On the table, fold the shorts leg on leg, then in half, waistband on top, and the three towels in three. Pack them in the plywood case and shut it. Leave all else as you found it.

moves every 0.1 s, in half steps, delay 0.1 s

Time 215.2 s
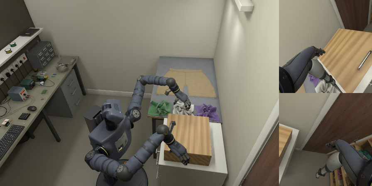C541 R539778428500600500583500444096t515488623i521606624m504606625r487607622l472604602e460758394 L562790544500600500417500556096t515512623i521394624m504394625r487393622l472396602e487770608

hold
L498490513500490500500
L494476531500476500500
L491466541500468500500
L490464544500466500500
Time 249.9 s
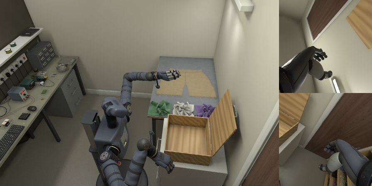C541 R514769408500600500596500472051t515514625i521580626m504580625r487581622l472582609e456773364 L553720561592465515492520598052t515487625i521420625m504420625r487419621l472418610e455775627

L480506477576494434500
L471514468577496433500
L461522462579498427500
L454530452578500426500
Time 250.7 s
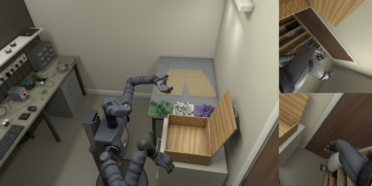C541 R514769408500600500596500472051t515514625i521580626m504580625r487581622l472582609e456773364 L534729540518423439460438567052t515487625i521420625m504420625r487419621l472418610e461790629

L469576444568512433500e544522490
Re497498499 L476584447569514435500e546512489
L481588453568514436500e542506486
Re497498499 L487588464569516438500e542498486
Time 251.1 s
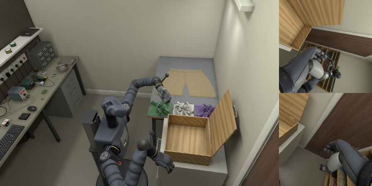C541 R514769408500600500596500472051t515514625i521580626m504580625r487581622l472582609e456773364 L527748527481464409433437539052t515487625i521420625m504420625r487419621l472418610e470795627

Re496498500 L497588474569516442500e542492484
L505582484568516445500e542488482
L511576494568514449500e536480483
L516568505566514453500e531478486
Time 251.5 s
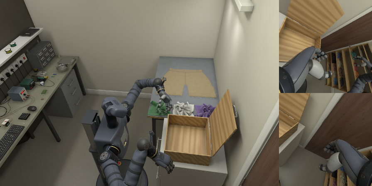C541 R514769408500600500596500472051t515514625i521580626m504580625r487581622l472582609e455773364 L527771522467532411411458519052t515487625i521420625m504420625r487419621l472418610e481793623

L519558515563514457500e528476485
L523550522561512462500e527472483
L524540528559510466500e520472487
L526530531554508469500e517472486
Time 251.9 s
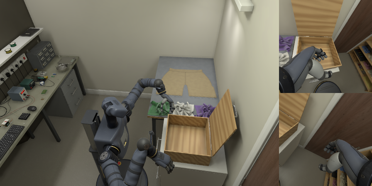C541 R514769408500600500596500472051t515514625i521580626m504580625r487581622l472582609e455773364 L532784527475576440403479513052t515487625i521420625m504420625r487419621l472418610e487787620

Re507504501 L525520534551506472500e515474485
L522512536548504476500e513472486
L519506535544504481500e511474487
L518500533539502483500e508474489
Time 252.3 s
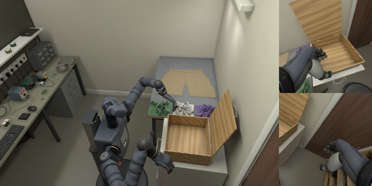C541 R514769408500600500596500472051t515514625i521580626m504580625r487581622l472582609e456773364 L537788535488594468401491512052t515487625i521420625m504420625r487419621l472418610e489783618

L516496530534502486500e505478493
L512494526527500487500e503482494
L510494522524500489500e503486494
L507496517519500494500e502486495
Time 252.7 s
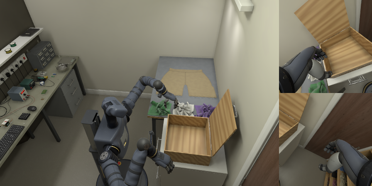C541 R514769408500600500596500472051t515514625i521580626m504580625r487581622l472582609e456773364 L540787543497600491401498511052t515487625i521420625m504420625r487419621l472418610e490778616

L505496513513500495500
L502496508507500496500
hold
hold
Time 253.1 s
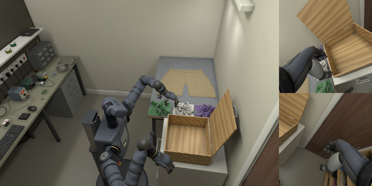C541 R514769408500600500596500472051t515514625i521580626m504580625r487581622l472582609e456773364 L541787545500600500401500511052t515487625i521420625m504420625r487419621l472418610e490776615

hold
B500500501
B500500504
B500500510
B500500516
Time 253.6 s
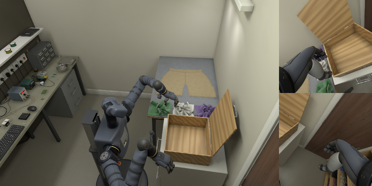C541 R515769409500600500596500474051t515514625i521580626m504580625r487581622l472582609e458773365 L541787547500600500401500510052t515487625i521420625m504420625r487419621l472418610e489776616

B500500522
R501500502 L499500503 B500500527
L499500503500498500500 B500500533
B500500538
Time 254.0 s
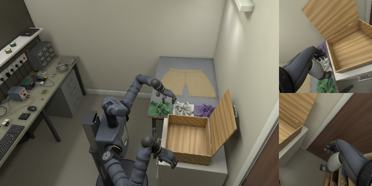C541 R522769417500600500598500481051t515514625i521580626m504580625r487581622l472582609e468773368 L536787556500600500400500502052t515487625i521420625m504420625r487419621l472418610e479776621

B500500543
B500500547
L498500501 B500500552
B500500557
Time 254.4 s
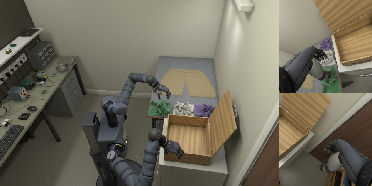C541 R530769430500600500600500493051t515514625i521580626m504580625r487581622l472582609e481773374 L528787570500600500401500489052t515487625i521420625m504420625r487419621l472418610e466776626

R499500503 B500500561
B500500565
B500500568
B500500572
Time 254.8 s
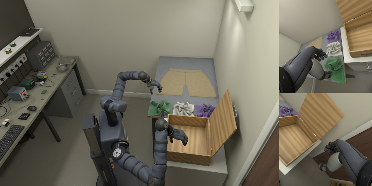C541 R542769456500600500599500515051t515514625i521580626m504580625r487581622l472582609e508773392 L510787592500600500405500468052t515487625i521420625m504420625r487419621l472418610e434776634

L498500501 B500500575
R500498500 B500500578
B500500580
B500500582
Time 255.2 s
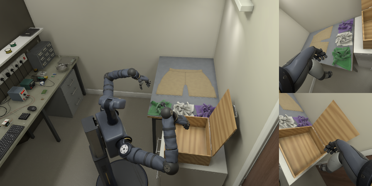C541 R548769485500600500593500537051t515514625i521580626m504580625r487581622l472582609e529773415 L485787610500600500415500447052t515487625i521420625m504420625r487419621l472418610e402776633

B500500583
B500500585
B500500586
R498500501 B500500587
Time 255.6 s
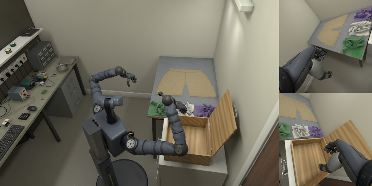C541 R547769514500600500582500557051t515514625i521580626m504580625r487581622l472582609e543773437 L458787622500600500429500430052t515487625i521420625m504420625r487419621l472418610e376776628

B500500587
B500500586
B500500586
B500500585
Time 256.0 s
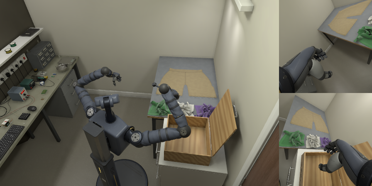C541 R538769546500600500565500576051t515514625i521580626m504580625r487581622l472582609e554773471 L424787628500600500449500414052t515487625i521420625m504420625r487419621l472418610e343776612

B500500584
B500500581
B500500579
B500500577
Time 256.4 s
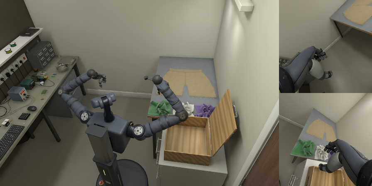C541 R522769574500600500544500590051t515514625i521580626m504580625r487581622l472582609e556773506 L391787625500600500472500404052t515487625i521420625m504420625r487419621l472418610e317776589

B500500574
B500500570
R502500499 B500500567
B500500564
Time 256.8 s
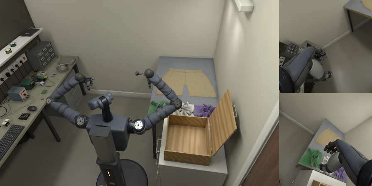C541 R502769595500600500523500597051t515514625i521580626m504580625r487581622l472582609e550773536 L364787615500600500494500400052t515487625i521420625m504420625r487419621l472418610e299776564

B500500559
B500500554
B500500550
R502500499 B500500546
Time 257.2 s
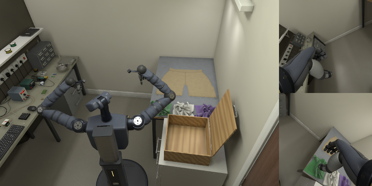C541 R484769608500600500506500600051t515514625i521580626m504580625r487581622l472582609e541773559 L344787604500600500511500401052t515487625i521420625m504420625r487419621l472418610e288776541

B500500541
L501500502 B500500535
R502500499 B500500530
L503498501 B500500524
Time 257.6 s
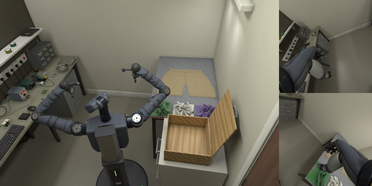C541 R469769615500600500493500600051t515514625i521580626m504580625r487581622l472582609e530773576 L331787594500600500524500403052t515487625i521420625m504420625r487419621l472418610e283776521

R502500499 B500500519
B500500513
R502500499 L503500501 B500500508
hold
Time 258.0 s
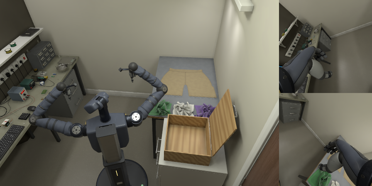C541 R464769617500600500489500599051t515514625i521580626m504580625r487581622l472582609e527773580 L327787590500600500528500404052t515487625i521420625m504420625r487419621l472418610e282776516

R502500499 B504500499
L500500500 B509500497
B515500496
B520500494
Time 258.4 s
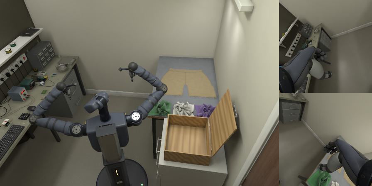C541 R464769619500600501489499599051t515514625i521580626m504580625r487581622l472582609e527773583 L327787593500600501528501404052t515487625i521420625m504420625r487419621l472418610e282776520

B525500493
B530500492
B534500492
B539500490
